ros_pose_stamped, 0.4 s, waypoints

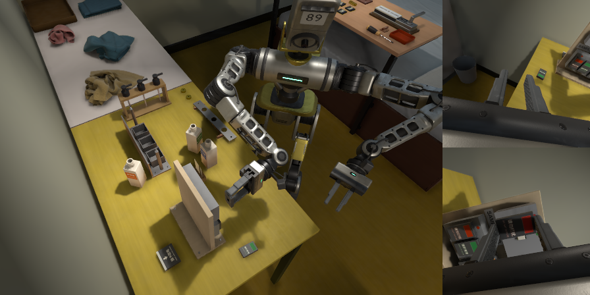R 623 -102 219, 85 -52 -4, 2 -4 100, 57. L 549 202 199, 85 -37 -37, -40 -92 0, 28. Base. Camera 1031 -13 995, -59 -18 -79, -28 96 0
right_pose: {position: {x: 0.6232, y: -0.1018, z: 0.2186}, orientation: {x: 0.631, y: 0.349, z: 0.346, w: 0.601}}
right_gripper: {position: 0.0571}
left_pose: {position: {x: 0.5491, y: 0.2024, z: 0.1991}, orientation: {x: 0.811, y: -0.171, z: 0.548, w: 0.114}}
left_gripper: {position: 0.0278}
base: {forward: 0.0000, left: 0.0000, turn_left: 0.000}

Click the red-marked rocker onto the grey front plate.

right_pose: {position: {x: 0.6226, y: -0.1011, z: 0.2188}, orientation: {x: 0.629, y: 0.351, z: 0.349, w: 0.600}}
right_gripper: {position: 0.0471}
left_pose: {position: {x: 0.5481, y: 0.2042, z: 0.1995}, orientation: {x: 0.810, y: -0.170, z: 0.550, w: 0.113}}
base: {forward: -0.0010, left: 0.0001, turn_left: -0.030}
